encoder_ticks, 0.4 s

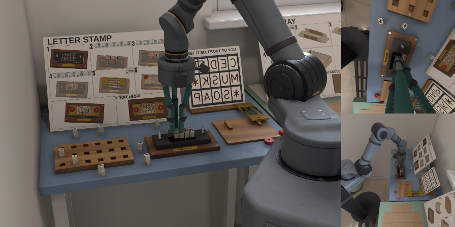R joints 58 -41 31 110 -10 45 -127, 484 -227 68, 1 2 -100, 99 13 1, 13. Torso joints 697. Base. Camera -56 813 658, 43 -80 -43, -89 -46 -2
2704,1578,2400,3301,1933,2560,604,13,697,0,0,2048

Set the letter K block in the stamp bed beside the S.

2705,1577,2409,3304,1938,2546,608,0,697,0,0,2048
